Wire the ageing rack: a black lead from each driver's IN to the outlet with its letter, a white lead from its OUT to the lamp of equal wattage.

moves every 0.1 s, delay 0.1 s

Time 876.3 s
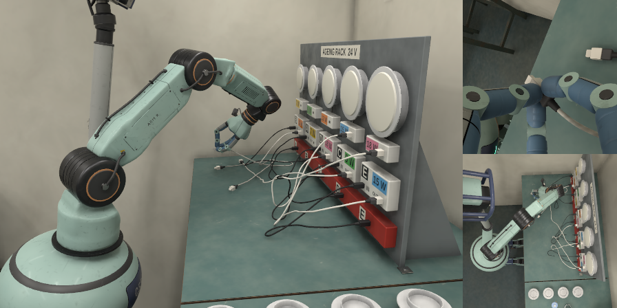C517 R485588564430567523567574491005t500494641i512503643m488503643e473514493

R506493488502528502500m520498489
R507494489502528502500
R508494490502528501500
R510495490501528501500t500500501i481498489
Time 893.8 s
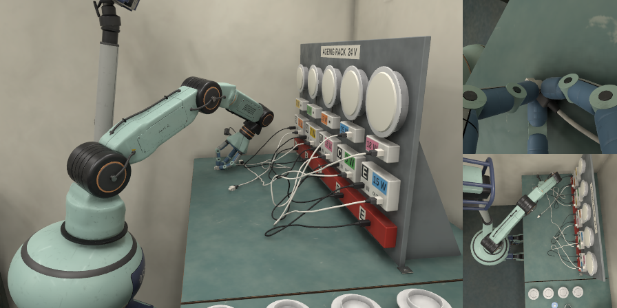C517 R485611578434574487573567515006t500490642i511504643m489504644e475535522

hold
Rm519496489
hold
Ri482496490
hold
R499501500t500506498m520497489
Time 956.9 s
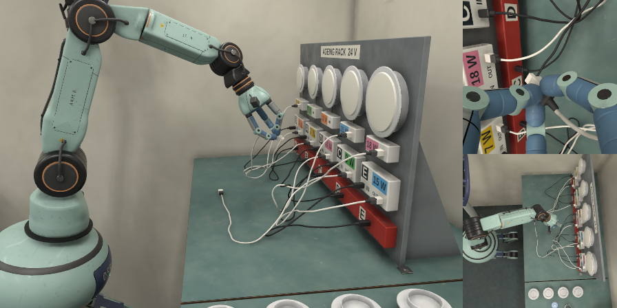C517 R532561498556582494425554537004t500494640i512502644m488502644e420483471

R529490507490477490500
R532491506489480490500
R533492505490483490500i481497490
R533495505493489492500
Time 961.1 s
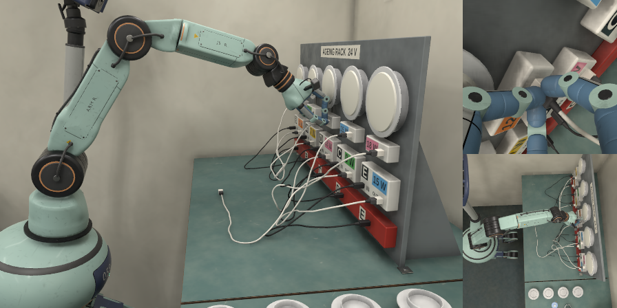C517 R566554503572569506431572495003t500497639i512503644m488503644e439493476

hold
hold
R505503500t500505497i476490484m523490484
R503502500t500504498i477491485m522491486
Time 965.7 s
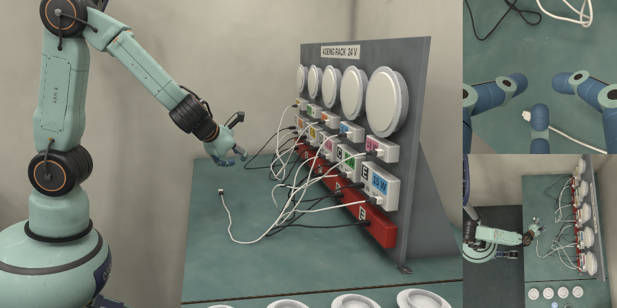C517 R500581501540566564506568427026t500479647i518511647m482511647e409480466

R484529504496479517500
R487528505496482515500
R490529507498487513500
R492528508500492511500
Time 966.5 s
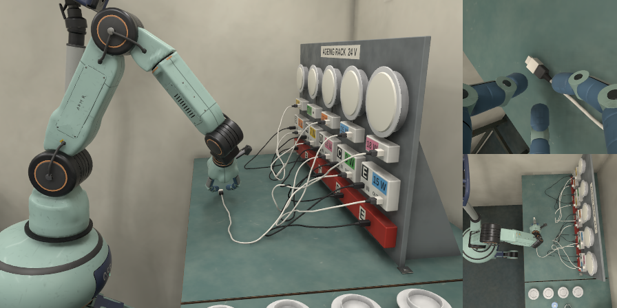C517 R489603506492575566510567426026t500479647i518511647m482511647e436490466

hold
hold
R500503505
R499506510
R498508514
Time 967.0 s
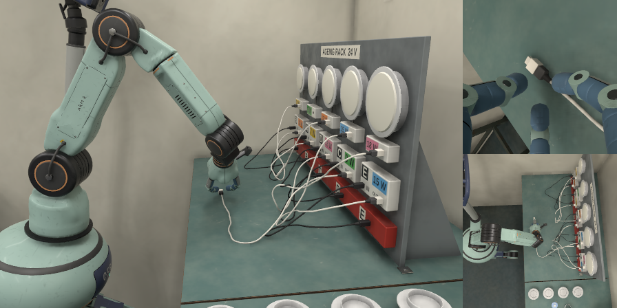C517 R489604507492575566510567426026t500479647i518511647m482511647e437491467

R497509515
R498509513
R499507511
R499507508
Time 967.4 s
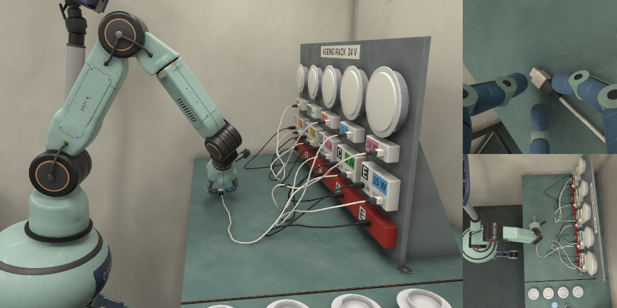C517 R488608513492575566510566426026t500479647i518511647m482511647e439492469

R499506504
R500505501
R500504500
hold
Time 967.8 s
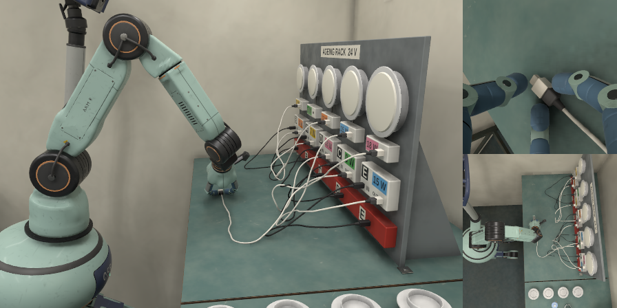C517 R487610515492575566510567426026t500479647i518510647m482510647e440493469

Rm500501500
Ri500501500
hold
R501501500t500501500i499501500m500501500
Rt500505499i494497498m506498498
R500502500t500510496i487493494m513493494
Rt500516492i480489488m520489489
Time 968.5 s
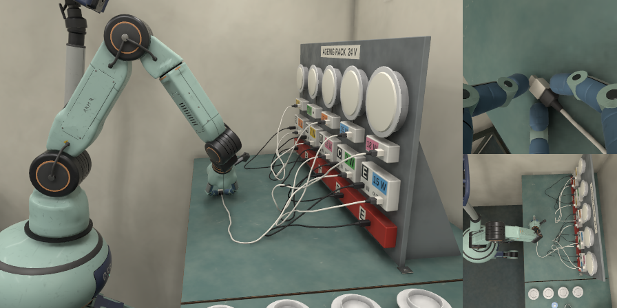C517 R488611515492575566510567426020t500482646i516509646m484509645e441493469

Rt500511494i485492491m515492492
R500500500t500507497i485494492m515494492
R501501500t500504499i483495491m517495491
R501502500t500503499
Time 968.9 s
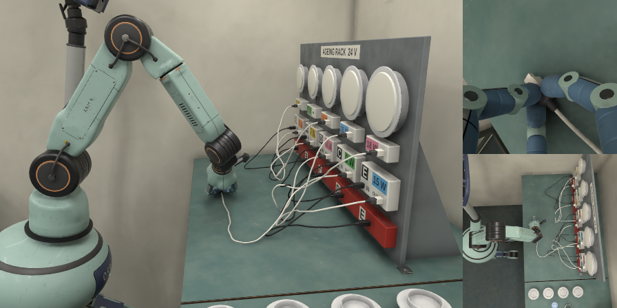C517 R488611515492575566510567426006t500493641i512502643m488503643e441494469

R500503500
Ri482495490
R500503500
Ri482496490
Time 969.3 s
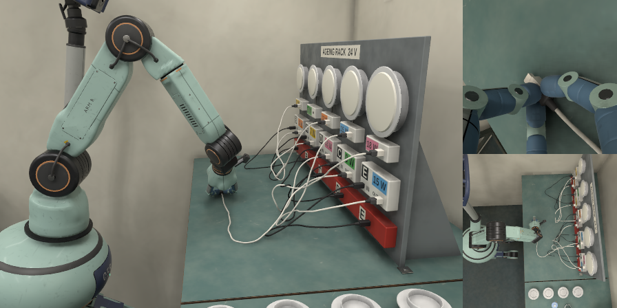C517 R488612515492575566510567426006t500493641i512502643m488503643e441494469

hold
Rm518496490
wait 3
R499502501
R499499501
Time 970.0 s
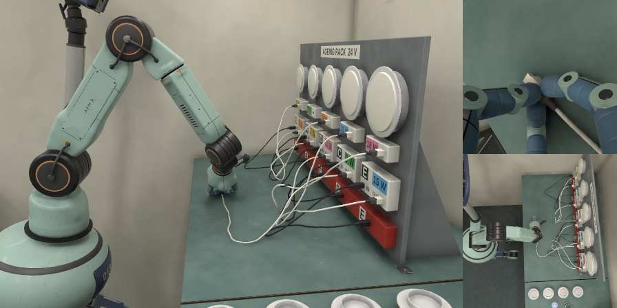C517 R488612515492574566510567426006t500493641i512503643m488503643e442494469

R499494501
R500490500i481497490m518497490
R500487499t500502499
R500484497
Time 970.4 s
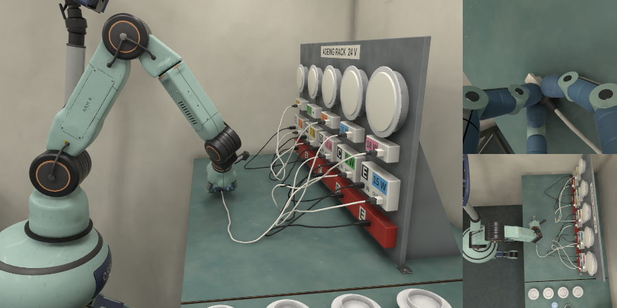C517 R488608515492575566510567426005t500493641i512503643m488503643e439492469

R500483496m519497490
R501484496
R500487497t500501500i481497489
R500492498
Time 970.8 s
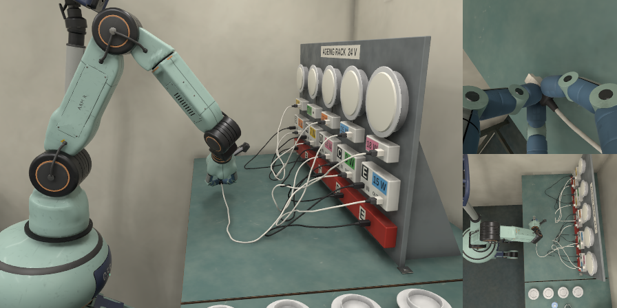C517 R488602513492575566510567426005t500493641i512503644m488503643e435490468

Ri480497489
hold
hold
R503491502501500498500
R507482504501501494500
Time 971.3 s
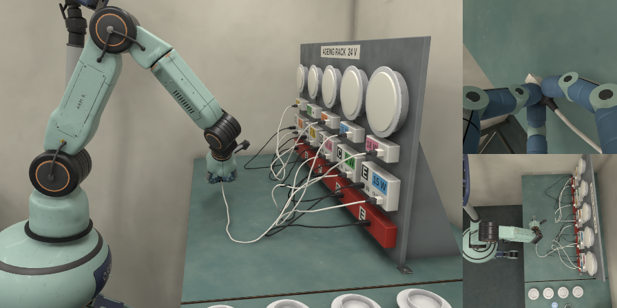C517 R488600513492575566510567426005t500493641i512503643m488503643e434489468

R510476505501505491500
R513473507502511489500
R516472510503517487500m520497489
R520471512503521486500
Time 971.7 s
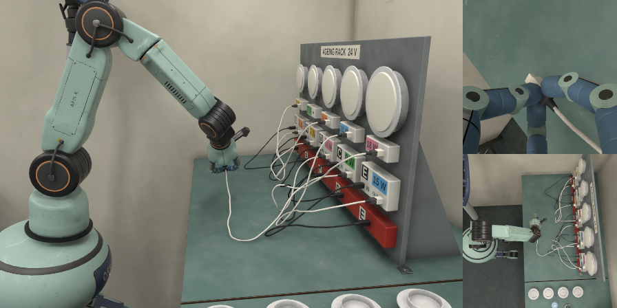C517 R493590516507573568512567427005t500493641i512503643m488503643e425485468

R523471514503524487500i479497488
R526472515504526489500
R528475516503527492500
R529477516503526496500t500500501
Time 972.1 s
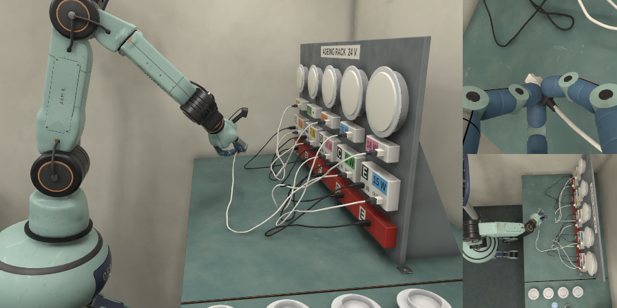C517 R504578522543565563499570428005t500493641i512503643m488503643e411480467

R526479515503523500500
R525482514503522502500
R524484513504520502500
R526484514505521503500
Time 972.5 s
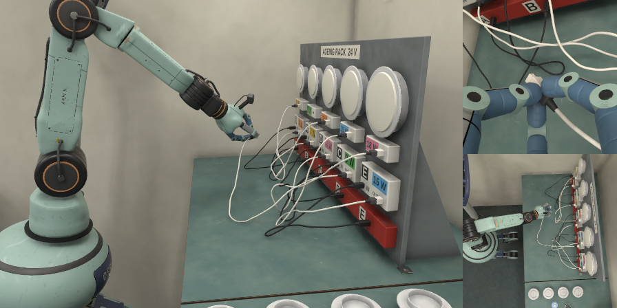C517 R516569528564562545475572436005t500493642i512503643m488503643e411480468

R529483514505522502500
R532482514506524502500m521498489
R536482515508526503500
R538484515509526505500
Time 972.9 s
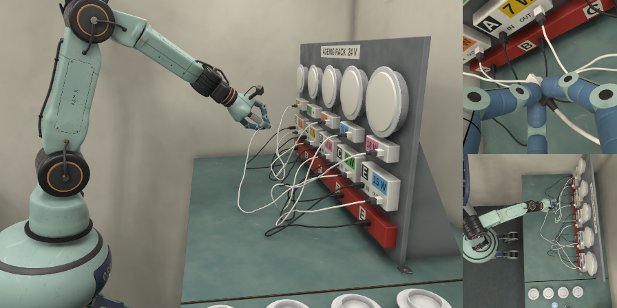C517 R528562534573563527453575454005t500493642i512503644m488504644e418483473

R540486514509524507500t500499500i478498488m521497488
R540488512509521506500
R538491509507515503500
R534494506505509500500
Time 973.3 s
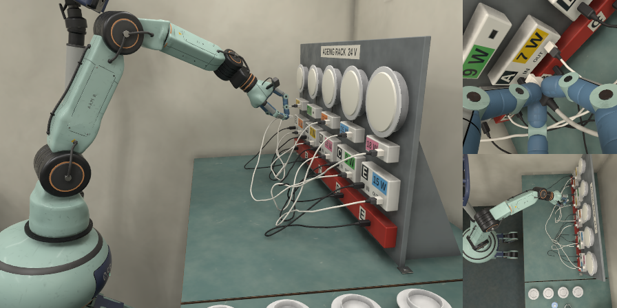C517 R545556541573568508433573485005t500493642i512503644m488504644e432490485

R527497503503505498500
R520498501502502497500
R510499501
R503499500
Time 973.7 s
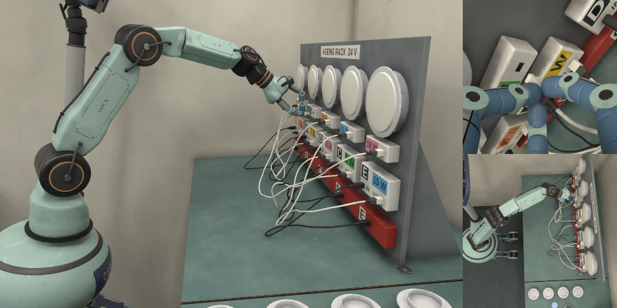C517 R557555543573568505433574495005t500493641i512503644m488504644e440497490

hold
hold
Rt500499501
hold
R501500500500501501500
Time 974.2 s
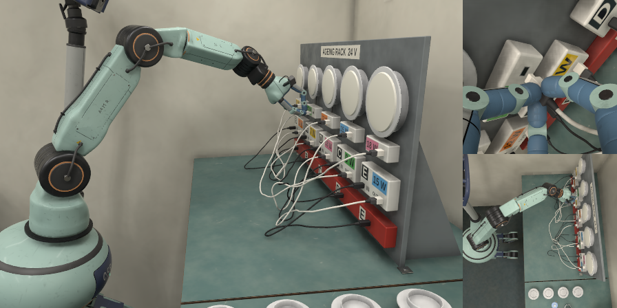C517 R558555543574567506433574496005t500493642i512503644m488504644e440497490

R502499500500501503500
R503500501i478498487
R505500501500500501500
R505500500
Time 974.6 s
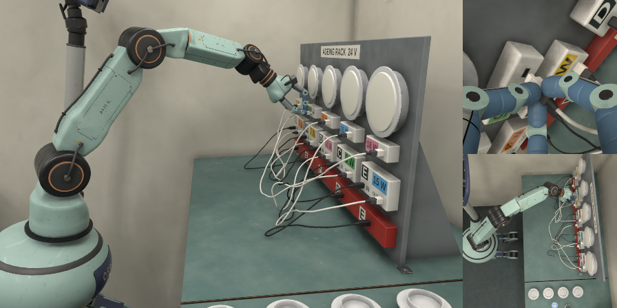C517 R559555543572569505431572496006t500492642i512503644m488504644e442498491

R504500500
R504500500
R504500500i478499488
R504501500i479499489m520497489
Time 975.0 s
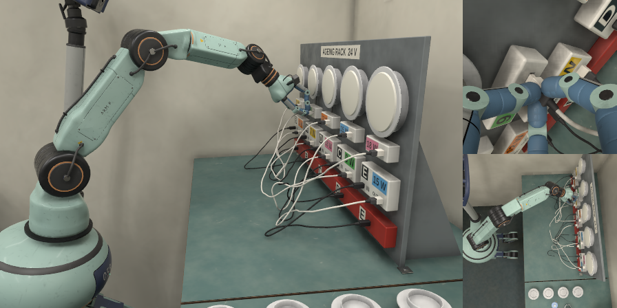C517 R560555543572569505431572496006t500492642i512504643m488504644e443500492

Rt500499500
Rt500505497i484493491m516493491
hold
hold
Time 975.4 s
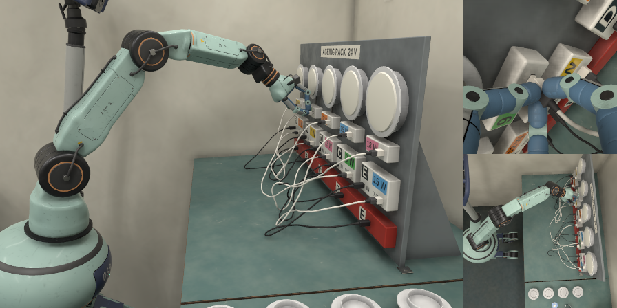C517 R561555543572569505431572496005t500494641i512504644m487504644e443500492

Rt500502498i483494490m517493490
Ri482493489m518493489
R504502500t500507495i476490484m524490484
R506503500t500508495i475490483m524490484
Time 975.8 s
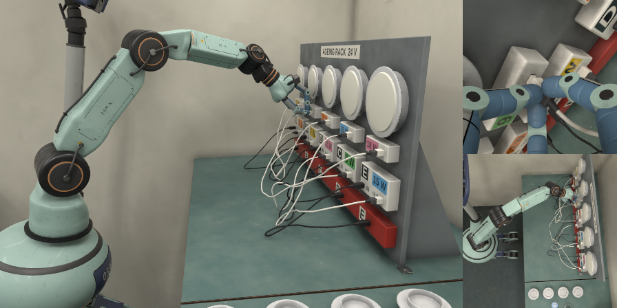C517 R561555543572569505431572496005t500494640i512503643m488504643e443500492

R508503500m524490484
R509503500t500507496
R509503500
R509504500
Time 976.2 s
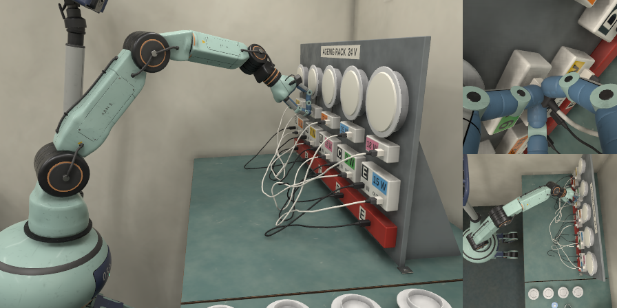C517 R562555543572569505431572496004t500495639i512504643m488504643e445502493

Rt500506497i474490482
Rm525490483
Rt500507496i476489484m524489484
hold
Rt500506496i477489484m523489484
R506503500t500505497i478490486m522490486
R503502500i479491487m521491487
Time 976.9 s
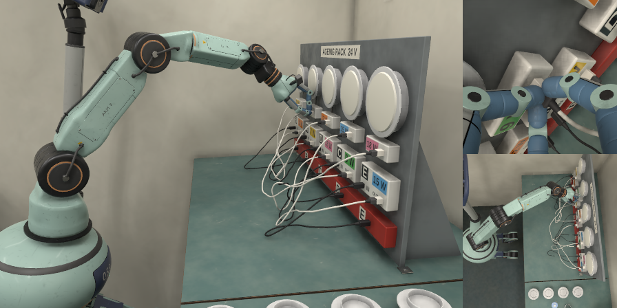C517 R562555543572569505431572496004t500496639i512504643m488504643e445502493

R501502500t500504498i480491487m520491488
R499502500t500504498
R499501500i480492488m519492488
hold
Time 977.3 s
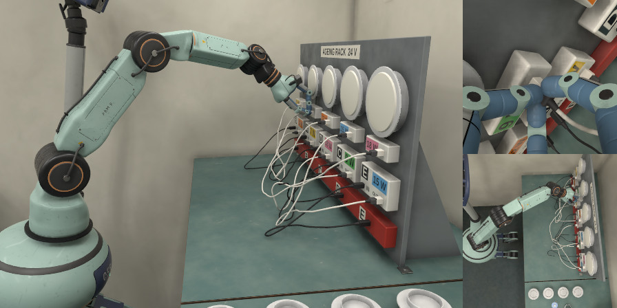C517 R562555543572569505431572496004t500494640i512503643m488503643e444501492

R500501500i481494489m519494489
hold
Rt500505497i483494490m517494490
Rt500502499i492497496m508497496
Rt500499500i501500500m499500500
Rt500497500i502501500m498501500
R500500500t500496500i503503500m496503500
R500500500t500490503i505506501m495506501
Rt500487505i506508502m494508502
Rt500489504m496506502
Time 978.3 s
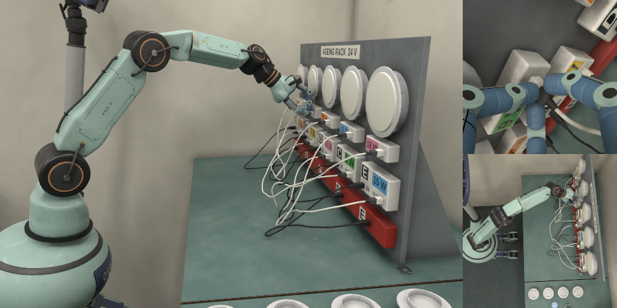C517 R562555543572569505431572496017t500487642i516506644m483507644e444501492

Rt500493503
R500499500t500492503i502502501
R499498500t500491504m499501501
Rt500490504
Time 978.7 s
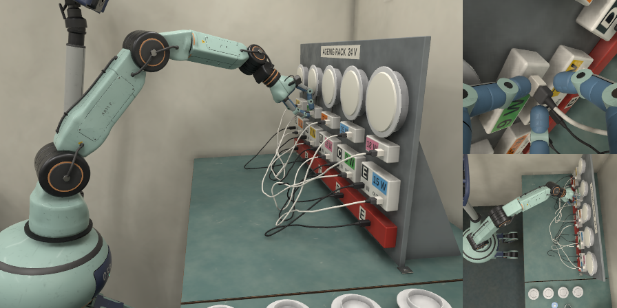C517 R561555543572569505431572496026t500482644i520511646m480511646e444501492

Rt500490504
Rt500490503
Rt500489503
Rt500489503
R499498500t500488503
R494496500
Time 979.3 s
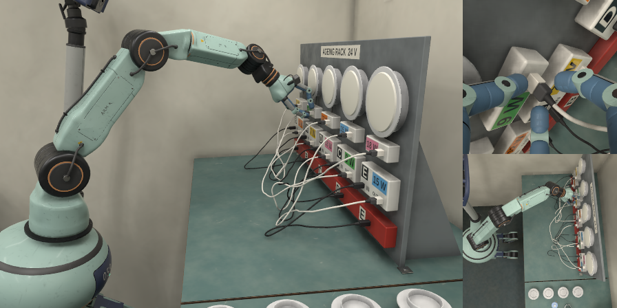C517 R561555543572569505431572496029t500479645i521511646m479512647e443500492

R488494499t500489503
R481492499t500503499
R473490499t500507498
R467487499t500508498
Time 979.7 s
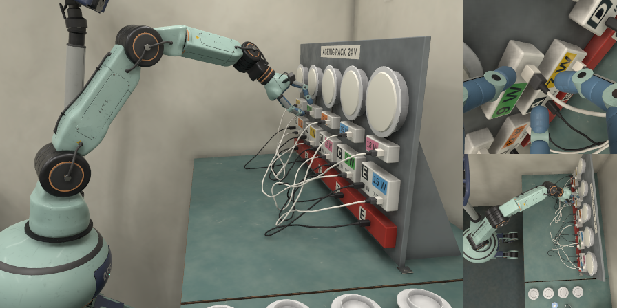C517 R556552543572569505431572496037t500468648i521511646m479512647e439496490

R463485499
R461485499
R463486498
R465486498
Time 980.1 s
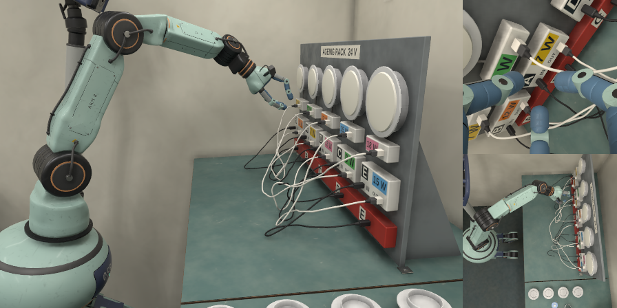C517 R540546542573569505431573496032t500476646i521511646m479512647e428488484

R470488499
R476491499
R483494500
R489496500
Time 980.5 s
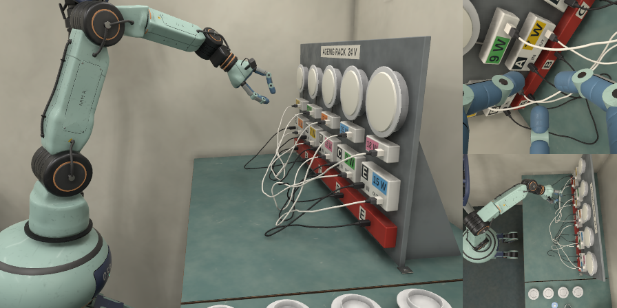C517 R526540541573569505431573496032t500476646i521511646m479512647e418483477

R494498500
R498499500
hold
hold
